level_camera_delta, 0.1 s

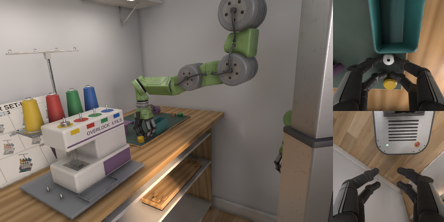R 528 586 898, 0 100 0, -99 0 -13, 40, tips 18 -28 146, 18 28 147, -18 28 147, -18 -28 147. L -135 412 1023, -2 100 -2, 84 0 -54, 24, tips 18 20 146, 18 -20 146, -18 -10 143, -18 11 143. Base. Camera 1236, -2 27 96, 100 7 0

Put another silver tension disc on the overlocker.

R500500500500500500501i500500500m500500500r500500500 L501500499500500500485t500491498i500513496m500503499r500497499 B500500500
